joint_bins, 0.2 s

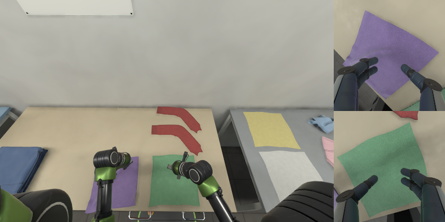R joints -27 -29 130 26 -66 127, 314 -66 867, 17 -1 -98, -29 -96 -4, 49, tips 0 -34 145, 12 33 147, -12 33 146. L joints 7 -24 130 18 -89 118, 324 258 867, -7 29 -95, 56 -78 -28, 50, tips 0 34 146, 12 -33 147, -12 -33 147. Torso joints 662. Base. Head 0 52. Camera 106 0 1661, 62 0 -78, 0 -100 0

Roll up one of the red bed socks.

128 128 128 128 128 128 100 128 128 128 128 128 128 128 128 128 128 128 128 128 128 128 101 128 128 128 128 128 128 128 128 128 128 132 122 128 128 128
